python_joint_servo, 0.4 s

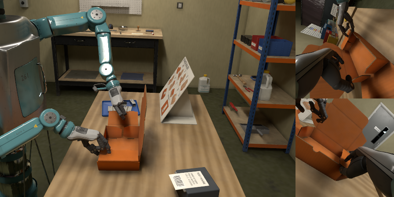R joints 0 23 -37 125 -22 -63 52, 410 -125 70, 32 10 -94, 95 -3 32, 8, tips 18 44 122, 14 90 126, 6 43 75. L joints 110 27 -145 108 -13 -17 86, 487 93 118, 41 2 -91, -21 98 -8, 28, tips 17 -17 109, 16 -78 112, 6 -44 74. Torso joints 358. Base. Camera 596 -995 657, 0 93 -38, 100 2 4
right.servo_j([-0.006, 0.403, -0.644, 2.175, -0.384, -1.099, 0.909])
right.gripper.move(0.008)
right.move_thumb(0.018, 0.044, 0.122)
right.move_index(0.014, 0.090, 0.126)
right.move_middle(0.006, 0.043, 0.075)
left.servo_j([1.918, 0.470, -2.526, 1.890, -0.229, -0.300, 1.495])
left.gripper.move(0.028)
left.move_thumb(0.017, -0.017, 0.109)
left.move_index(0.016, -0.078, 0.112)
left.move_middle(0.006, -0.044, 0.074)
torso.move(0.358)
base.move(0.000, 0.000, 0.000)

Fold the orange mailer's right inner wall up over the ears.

right.servo_j([-0.002, 0.403, -0.643, 2.170, -0.375, -1.102, 0.907])
right.gripper.move(0.000)
right.move_thumb(0.018, 0.048, 0.120)
right.move_index(0.016, 0.085, 0.126)
right.move_middle(0.006, 0.044, 0.075)
left.servo_j([1.918, 0.469, -2.526, 1.888, -0.228, -0.299, 1.496])
left.gripper.move(0.069)
left.move_thumb(0.016, 0.012, 0.123)
left.move_index(0.015, -0.102, 0.125)
